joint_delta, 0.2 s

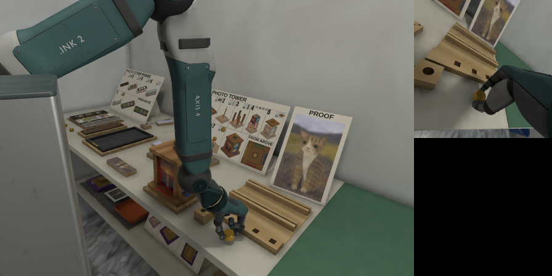R joints 96 51 126 -33 0, 29 -457 31, 0 0 -100, -10 -99 0, 13, tips 15 27 124, 15 65 125, 6 44 65. Torso joints 775. Base. Camera -406 -129 535, 80 -45 -39, -47 -88 5

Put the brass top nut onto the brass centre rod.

R500428529543500487t501510498i501490497m500501497
